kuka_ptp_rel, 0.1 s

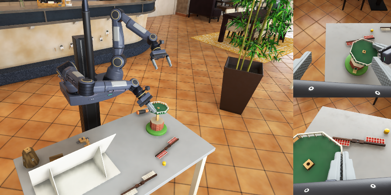R joints -4 87 60 87 45 -62 79, 562 197 201, 69 34 -64, 45 -89 0, 2. L joints 49 -19 11 122 43 34 102, 394 380 421, 77 -5 -64, -7 -100 0, 110. Torso joints 581. Base. Camera 1480 -535 1018, -69 50 -52, 56 83 5

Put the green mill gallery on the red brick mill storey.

R: PTP_REL {A1 0.18, A2 0.66, A3 -0.56, A4 -0.16, A5 -0.85, A6 0.41, A7 0.50}
R: GRIP(0.3)
L: PTP_REL {A1 -0.02, A2 0.01, A3 0.01, A4 -0.02, A5 -0.04, A6 -0.01, A7 0.05}
